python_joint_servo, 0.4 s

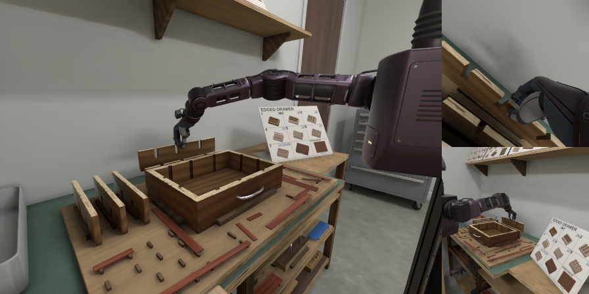R joints 98 8 -116 49 77 -60 71, 697 -68 134, 0 0 -100, 94 -35 0, 7, tips 13 30 104, 20 50 105, 5 49 105, -9 34 51, -18 33 46. Torso joints 598. Base. Camera 225 543 322, 43 -87 -25, -90 -44 0
arm.servo_j([1.711, 0.138, -2.023, 0.858, 1.341, -1.047, 1.238])
arm.gripper.move(0.007)
arm.move_thumb(0.013, 0.030, 0.104)
arm.move_index(0.020, 0.050, 0.105)
arm.move_middle(0.005, 0.049, 0.105)
arm.move_ring(-0.009, 0.034, 0.051)
arm.move_little(-0.018, 0.033, 0.046)
torso.move(0.598)
base.move(0.000, 0.000, 0.000)

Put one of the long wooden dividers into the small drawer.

arm.servo_j([1.786, 0.137, -2.023, 0.857, 1.411, -1.092, 1.188])
arm.gripper.move(0.000)
arm.move_thumb(0.015, 0.045, 0.099)
arm.move_index(0.019, 0.042, 0.103)
arm.move_middle(0.005, 0.041, 0.101)
arm.move_ring(-0.009, 0.034, 0.049)
arm.move_little(-0.018, 0.035, 0.044)
